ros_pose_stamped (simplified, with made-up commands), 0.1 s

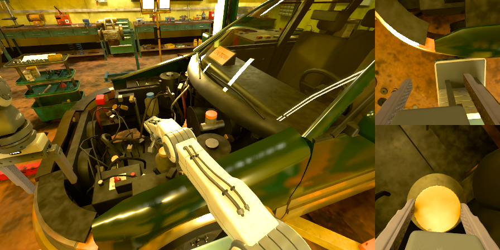R 919 -99 812, 21 -18 -96, -67 -74 0, 67. L 568 221 1153, 0 0 -100, 0 -100 0, 80. Camera 243 -25 1516, 76 -23 -61, -30 -96 0
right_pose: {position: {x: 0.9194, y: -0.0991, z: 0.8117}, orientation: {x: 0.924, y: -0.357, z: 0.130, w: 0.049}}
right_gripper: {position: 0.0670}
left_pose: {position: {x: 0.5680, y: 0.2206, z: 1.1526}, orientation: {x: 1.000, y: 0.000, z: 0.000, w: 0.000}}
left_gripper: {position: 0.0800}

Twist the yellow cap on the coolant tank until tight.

right_pose: {position: {x: 0.9195, y: -0.0991, z: 0.8115}, orientation: {x: 0.924, y: -0.357, z: 0.130, w: 0.049}}
right_gripper: {position: 0.0800}
left_pose: {position: {x: 0.5679, y: 0.2203, z: 1.1528}, orientation: {x: 1.000, y: 0.000, z: 0.000, w: 0.000}}
